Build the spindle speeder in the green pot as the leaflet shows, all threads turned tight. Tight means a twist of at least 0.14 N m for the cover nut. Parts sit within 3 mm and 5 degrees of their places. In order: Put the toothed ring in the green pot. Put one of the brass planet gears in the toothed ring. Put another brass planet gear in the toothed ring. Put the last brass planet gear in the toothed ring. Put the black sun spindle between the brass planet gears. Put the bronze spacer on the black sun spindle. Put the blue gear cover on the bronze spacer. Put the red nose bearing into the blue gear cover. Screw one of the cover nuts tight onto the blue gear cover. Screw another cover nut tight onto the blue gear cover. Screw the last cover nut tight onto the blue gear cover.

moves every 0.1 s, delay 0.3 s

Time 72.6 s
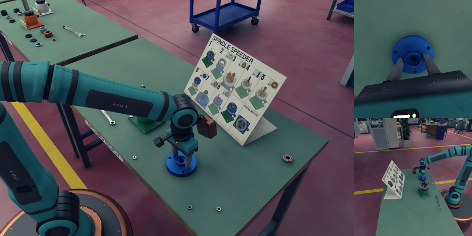C542 R506691405500600500432500573053

R499499500500500500460
R499499500500500500490
R499497500500500500490
R499490500500500500490
R499478500500502500500
R498460501500505500500
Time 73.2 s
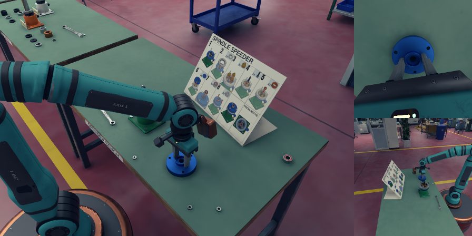C542 R506691405500600500432500573043

R497444504500510500500
R494433510500515500500
R490427516500519500500
R484428525500522499500
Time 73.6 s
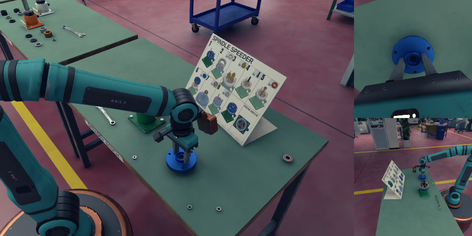C542 R505682406500600500435500576043

R479432533500524500500
R473440543500526500500
R468449551500527500500
R464461558500527500500
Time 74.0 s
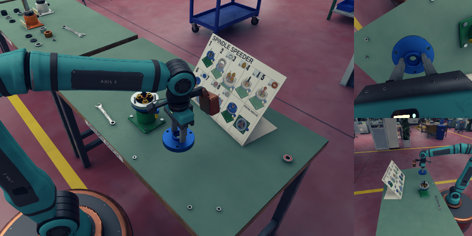C542 R500656414500600500458500591043

R461470562500527500500
R459477565500526500500
R458483567500525501500
R458486567501523500500
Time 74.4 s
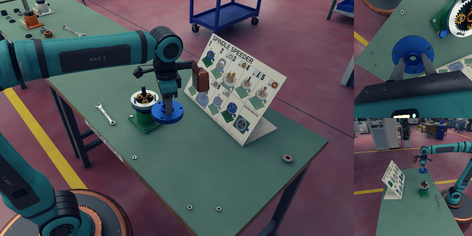C542 R489644433501600499488501599043

R459491565501521501500
R464497557501516500500
R470505548501512501500
R479512533
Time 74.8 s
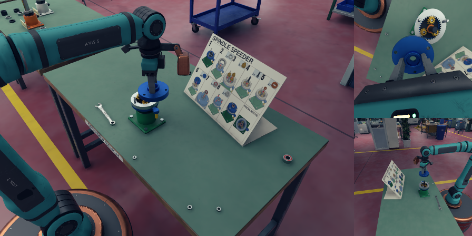C542 R477640452501600499511501599043

R488515519
R494512508500501500500
hold
hold
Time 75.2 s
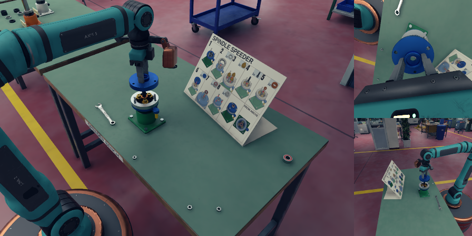C542 R470643464500600500521500598043

hold
hold
R499501499
R499503499
R499506499
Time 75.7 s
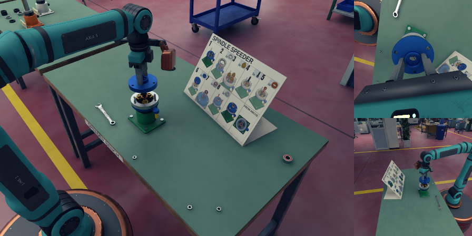C542 R469645465500600500522500598043

R499508499
R499511499
R500513499
R500513499
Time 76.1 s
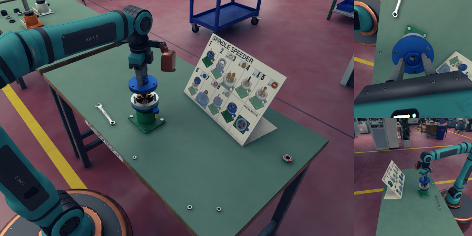C542 R469647465500600500522500598043

R500511499
R499509499
R499507499
R499509499
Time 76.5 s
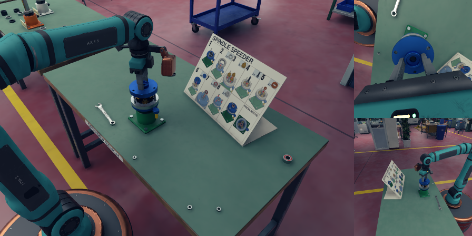C542 R469652465500600499522500598043

R499511499
R499513499
R499513500
R500512500
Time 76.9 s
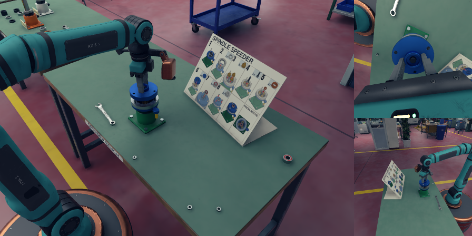C542 R469656465500600500522500598043

R500510500
R500507499
hold
hold
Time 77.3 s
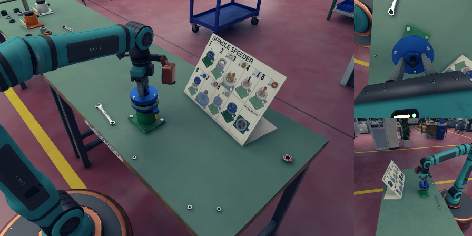C542 R469660465500600500522500598043

R499499499
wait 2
R499500499500500500510
R499500499500500500508
hold
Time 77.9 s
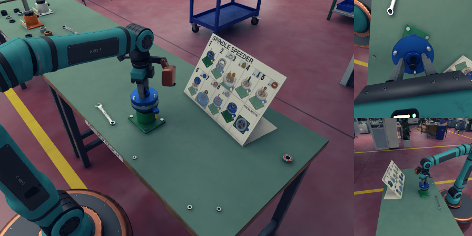C542 R469661465500600500522500598043

hold
R499493499
R499483499
R504470496
R513458491
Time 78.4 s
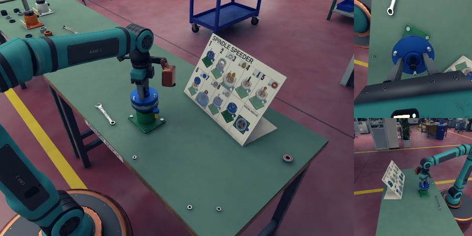C542 R469661465500600500522500598051

R528459480
R546472468
R559489459
R567501454
